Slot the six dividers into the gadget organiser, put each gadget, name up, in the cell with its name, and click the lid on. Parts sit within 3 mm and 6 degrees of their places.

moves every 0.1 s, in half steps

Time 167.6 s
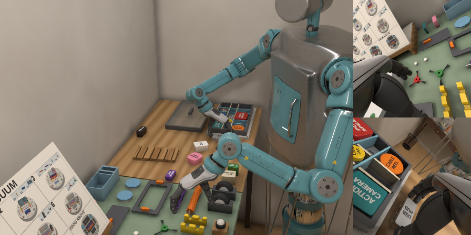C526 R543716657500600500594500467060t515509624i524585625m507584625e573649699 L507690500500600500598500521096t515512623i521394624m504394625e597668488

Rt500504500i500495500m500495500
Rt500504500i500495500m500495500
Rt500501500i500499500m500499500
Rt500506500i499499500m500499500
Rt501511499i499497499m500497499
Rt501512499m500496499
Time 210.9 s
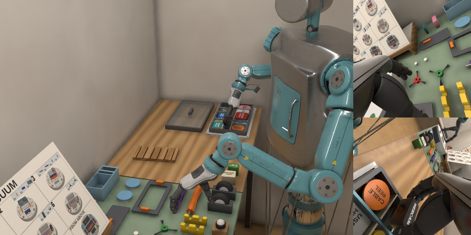C526 R554703676464593511472500404054t515510624i524579625m507579626e643647684 L507690500500600500598500521096t515512623i521394624m504394625e597668488

hold
hold
R499510498
R500520496498502501500
R500522496
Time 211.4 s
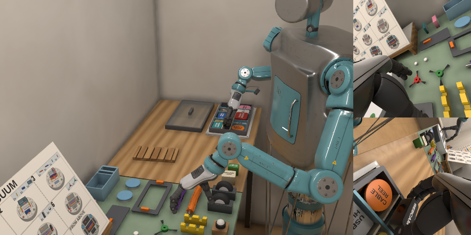C526 R554705675464593510472500404054t515510625i524579625m507579626e643648684 L507690500500600500598500521096t515512623i521394624m504394625e597668488

R499518498
R499516498
R499512498
R500506500
hold
hold
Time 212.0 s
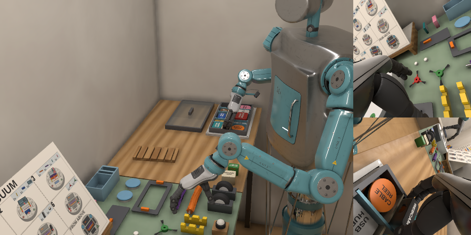C526 R554709675464593510472499404054t515510625i524579625m507579626e643649683 L507690500500600500598500521096t515512623i521394624m504394625e597668488

Rt501506500i500498500m500497500
Rt500501500i500499500m500499500
Rt500499500i500501500m500501500
Rt500499500i500502500m500502500
Rt500498500i500503500m500503500
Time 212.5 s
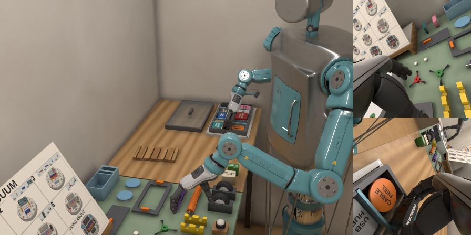C526 R554709675464593510472499404057t515507625i524579625m507580626e643649683 L507690500500600500598500521096t515512623i521394624m504394625e597668488

Rt500498500i500504500m500503500
Rt500494500i500512500m500509500
Rt500496500i500513500
Rt500499500i500514500
Ri500503500
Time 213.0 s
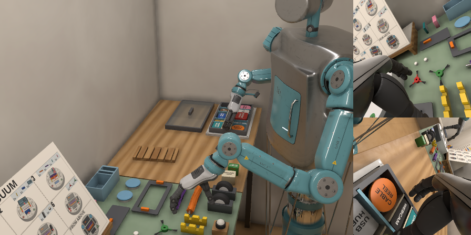C526 R554709675464593510472499404072t515503625i524591625m507589626e643649683 L507690500500600500598500521096t515512623i521394624m504394625e597668488

R498488495500496500500i500498500
R491466484500492500500i500496500
R478458466500484496500
R465470446499470492500
R453484429499460492500
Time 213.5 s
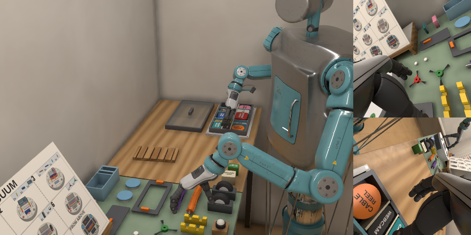C526 R550703669465593507480500402071t515504625i524590625m507590626e636649689 L507690500500600500598500521096t515512623i521394624m504394625e597668488

R449494422498456490500
R453498416500456489500
R456498412500456489500
R462498412502454490500e370520513
R468498409502454490500e371526492
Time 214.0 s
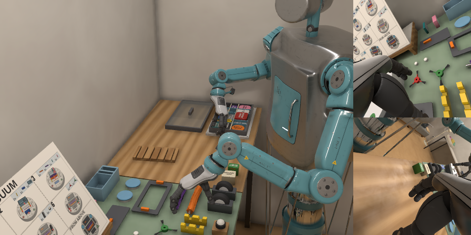C526 R538701645475597494524500403071t515504625i524590625m507590626e604653700 L507690500500600500598500521096t515512623i521394624m504394625e597668488

R473498407502456490500e378530472
R479498404502456490500e385534453
R485498404505454491500e392538435
R489498402505454491500e400538420
R497498401505456491500
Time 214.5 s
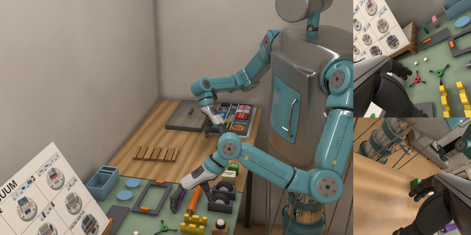C526 R533701620487599490562500421071t515504625i524590625m507590626e574662686 L507690500500600500598500521096t515512623i521394624m504394625e597668488

R503498400506456493500
R510498401508456494500
R515498401508456494500e421498408
R521498401508456494500e420480415
R525500405508454494500e425472411
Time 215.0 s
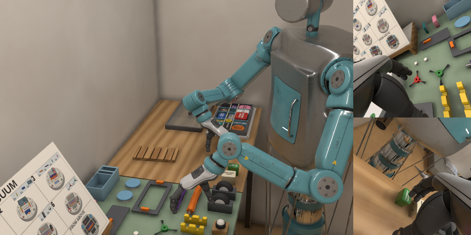C526 R536701594497600494588500452071t515504625i524590625m507590626e553664662 L507690500500600500598500521096t515512623i521394624m504394625e597668488

R528500412507458497500e441474408
R528502421507462497500e454474413
R524506436505472498500e470478428
R517516455e489492452
R510518474
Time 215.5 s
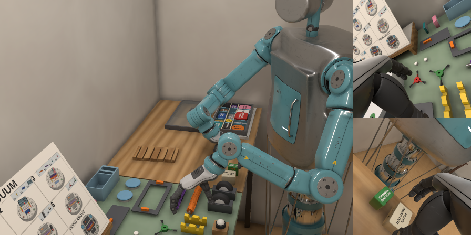C526 R542703575500600500598500480071t515504625i524590625m507590626e542658642 L507690500500600500598500521096t515512623i521394624m504394625e597668488

R506510489498500501500
hold
hold
hold
R500512500t500503499i500495500m500495499
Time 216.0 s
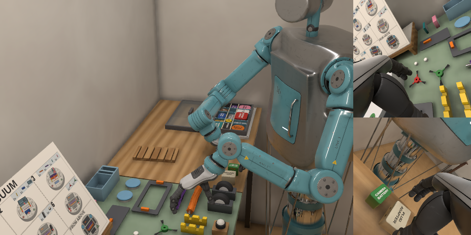C526 R543704574500600500598500480071t515504625i524590625m507590626e543659640 L507690500500600500598500521096t515512623i521394624m504394625e597668488

R500526500
R500532500t500503500i500495500m500495500
R500532500t500505500i500495500m500495500
R500528500t500505500i500495500m500495500
R500522500t500505500i500495500m500495500
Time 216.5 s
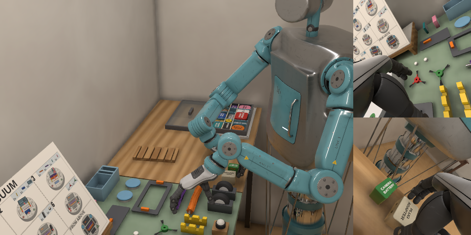C526 R543712574500600500598500479057t515510624i524582625m507582625e544660640 L507690500500600500598500521096t515512623i521394624m504394625e597668488

R500512500t500505500i500495500m500495500
Rt500505500i500495500m500495500
Rt500504500i500495500m500495500
Rt500501500i500499500m499500500
Rt500505500i500499500m500499500
R500500500t500510499i500497499m500497499
Rt501511499i500496499m500496499
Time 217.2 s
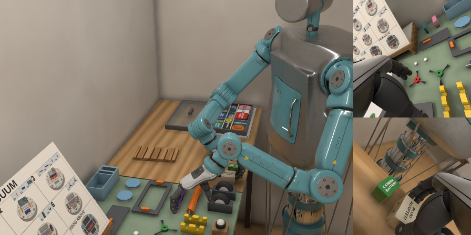C526 R543713574500600500598500480047t515515624i524577625m507577625e545661640 L507690500500600500598500521096t515512623i521394624m504394625e597668488

Rm500495499
Rt501511499i499494500m500494499
R500496500
R500482500
R498466501500502500500
R497450503500506500500
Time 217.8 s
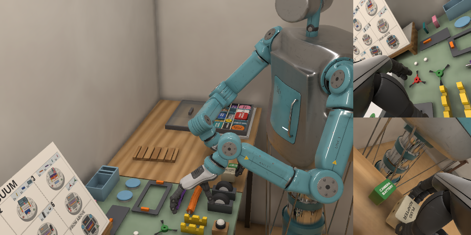C526 R543708574500600500598500478046t515515624i523576626m507577625e544660640 L507690500500600500598500521096t515512623i521394624m504394625e597668488

R493442510502514499500
R479450527502530499500
R466464546500546500500
R460480558499554498500
R459490560499556498500
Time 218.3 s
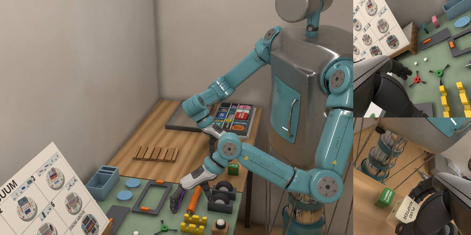C526 R536698584500600500584500446046t515515624i523576626m507577625e544659654 L507690500500600500598500521096t515512623i521394624m504394625e597668488

R457498561500556500500
R457500561500556500500
R458500563500556500500
R458500563500556500500
R461500564500554500500
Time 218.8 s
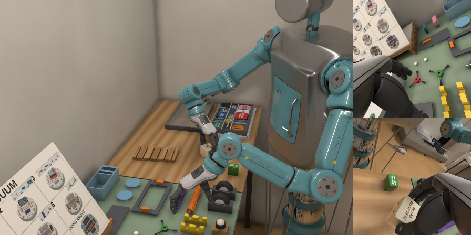C526 R525698600500600500546500411046t515515624i523576626m507577625e552657674 L507690500500600500598500521096t515512623i521394624m504394625e597668488

R463500565500554500500
R466500566500556500500
R467500568500556500500
R470500569500556500500
R472500570500556500500
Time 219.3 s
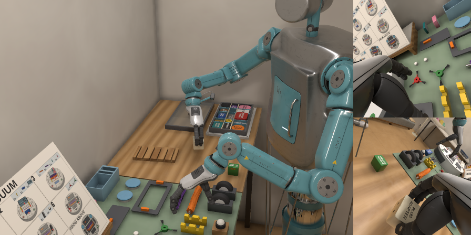C526 R516698618501600499496499400046t515515624i523576626m507577625e563652691 L507690500500600500598500521096t515512623i521394624m504394625e597668488

R475500571501556502500
R478500572501554502500
R482500572500554500500
R485502573500556500500
R486502572502556499500
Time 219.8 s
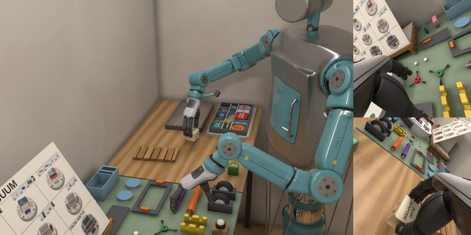C526 R511698637500600500448500415046t515515624i523576626m507577625e575643704 L507690500500600500598500521096t515512623i521394624m504394625e597668488

R490500575502556499500
R494498573500556500500
R496500574500556500500
R501500574500556500500e549486515
R505500574500556500500
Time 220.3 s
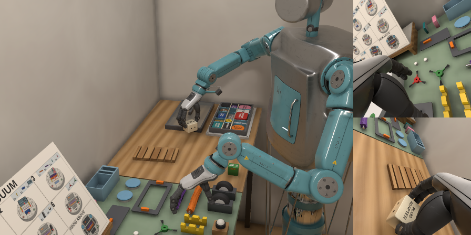C526 R510698657500600499413500452046t515515624i523576626m507577625e586633711 L507690500500600500598500521096t515512623i521394624m504394625e597668488

R511500572502556499500
R511500574502556499500
R516502574502556499500
R520502574502558499500
R524502573502558499500
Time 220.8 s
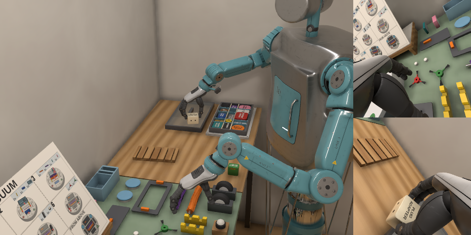C526 R513698675500600500400500496046t515515624i523576626m507577625e603641708 L507690500500600500598500521096t515512623i521394624m504394625e597668488

R528502571500556500500
R531502569500556500500
R534502566502558499500
R536502565501558497500
R538502564501556497500
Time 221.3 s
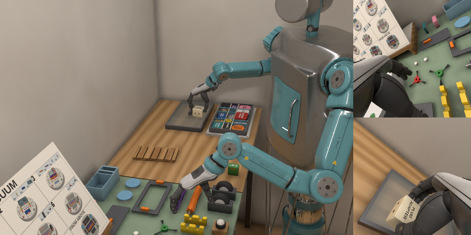C526 R522698695500600500414500550046t515515624i523576626m507577625e615650700 L507690500500600500598500521096t515512623i521394624m504394625e597668488

R541502562499556498500e524520476
R542502560500556500500
R546502558502556499500
R547502556501556497500
R547500556499558498500
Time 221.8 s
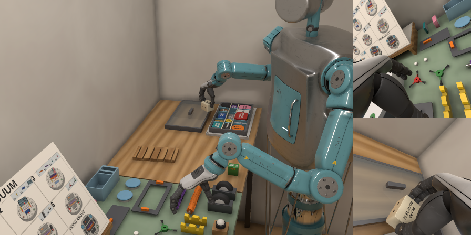C526 R534698711500600500449500586046t515515624i523576626m507577625e620655694 L507690500500600500598500521096t515512623i521394624m504394625e597668488

R549502555500556500500e503516481
R551502554500556500500e502514484
R553500553501556497500e498514486
R552500551501556497500e493516485
R554502550499556498500e492514488
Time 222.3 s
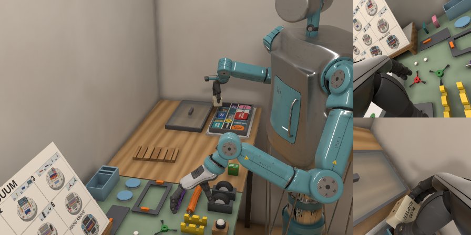C526 R547698724500600500494500600046t515515624i523576626m507577625e621659689 L507690500500600500598500521096t515512623i521394624m504394625e597668488

R552502547500554500500e491512491
R548504544502548499500
R539512537502530499500
R530516528499512498500
R516512515
